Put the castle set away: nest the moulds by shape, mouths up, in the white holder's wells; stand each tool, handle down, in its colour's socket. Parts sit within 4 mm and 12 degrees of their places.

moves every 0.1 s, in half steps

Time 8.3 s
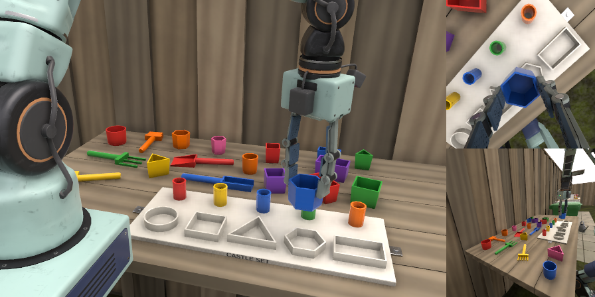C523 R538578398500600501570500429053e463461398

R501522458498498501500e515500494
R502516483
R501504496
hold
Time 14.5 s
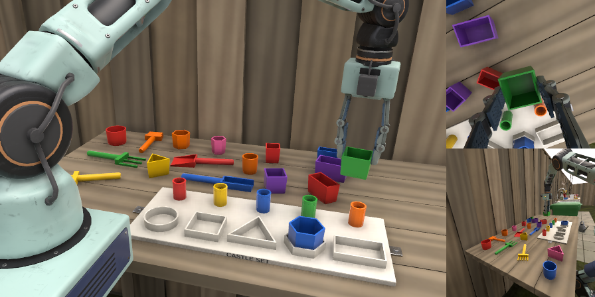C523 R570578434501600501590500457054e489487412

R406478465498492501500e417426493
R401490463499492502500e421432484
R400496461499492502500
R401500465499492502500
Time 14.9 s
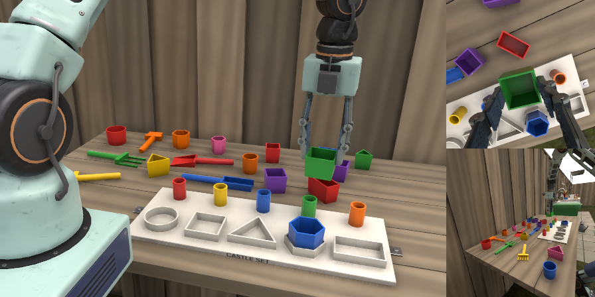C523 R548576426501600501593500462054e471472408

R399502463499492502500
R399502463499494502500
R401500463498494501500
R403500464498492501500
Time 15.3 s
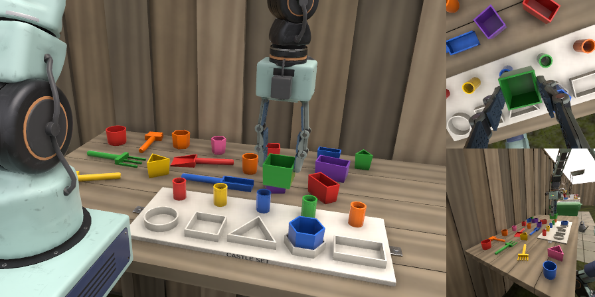C523 R529576419501600501594499466054e457460397

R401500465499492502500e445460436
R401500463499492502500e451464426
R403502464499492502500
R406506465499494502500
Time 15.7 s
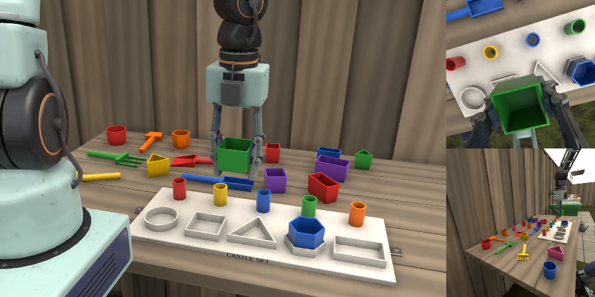C523 R508576411501600501596499472052e446451380

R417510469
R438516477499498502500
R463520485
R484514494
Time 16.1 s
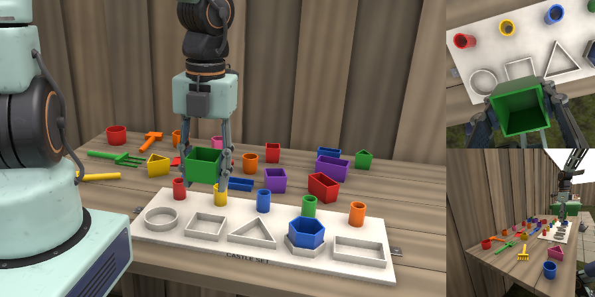C523 R494580406500600500597500474052e445448366

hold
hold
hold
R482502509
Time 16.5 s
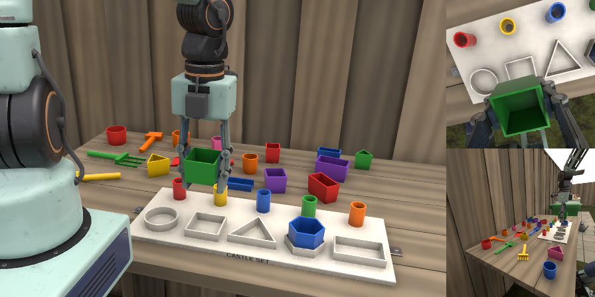C523 R493580406500600500597500474052e445448367

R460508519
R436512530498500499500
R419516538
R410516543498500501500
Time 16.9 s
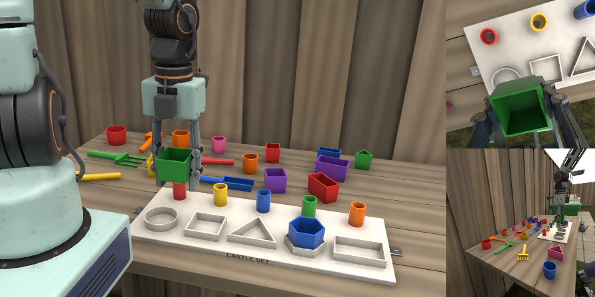C523 R478583413501600499597499474052e443448366

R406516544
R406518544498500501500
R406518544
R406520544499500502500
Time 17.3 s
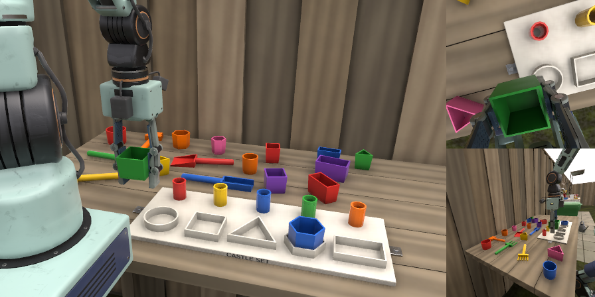C523 R458587423501600497597498474052e438449372

R410526541499500502500e455512549
R423538537
R442546530501500502500
R467546517
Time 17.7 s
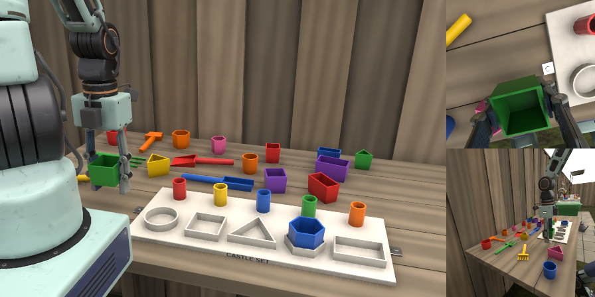C523 R443596430501600496597498474052e428453384

R486540508
R497524503
hold
hold
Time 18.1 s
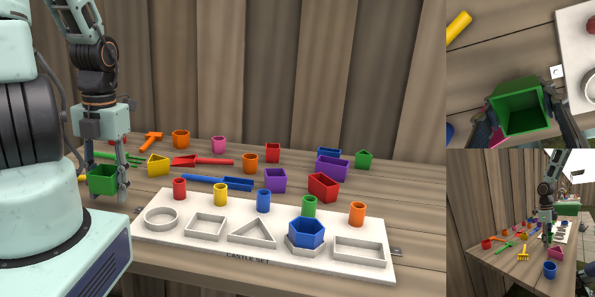C523 R442600431500600496597499474052e426455390

hold
R498510501
R500522500
R500524500
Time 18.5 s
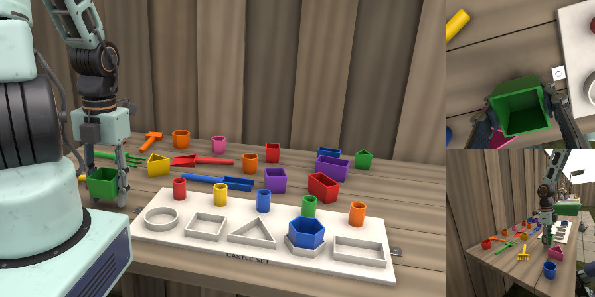C523 R442603431500600496597499474052e426456392

R500516500
R500508500
R500502500500500500505
R500500500
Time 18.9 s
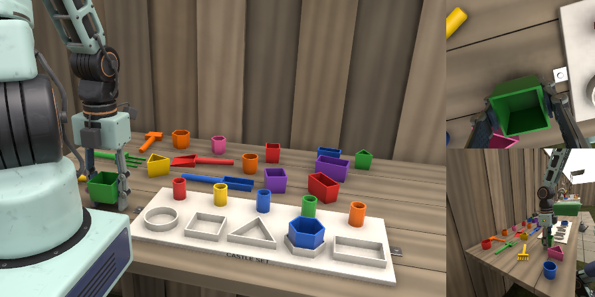C523 R442605430500600496597499474054e426457395

hold
hold
hold
hold
